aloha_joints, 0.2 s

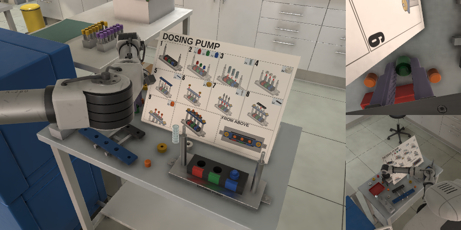R joints 57 87 -96 94 86 -84 -54, 771 -91 29, 0 -1 -100, -100 -3 0, 21. Torso joints 685. Base. Camera 167 -597 579, 68 41 -61, 50 -86 -1
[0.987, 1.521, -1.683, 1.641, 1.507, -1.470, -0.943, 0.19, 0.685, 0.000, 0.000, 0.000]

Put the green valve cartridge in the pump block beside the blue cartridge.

[0.995, 1.536, -1.662, 1.655, 1.522, -1.490, -0.922, 0.12, 0.685, 0.000, 0.000, 0.000]
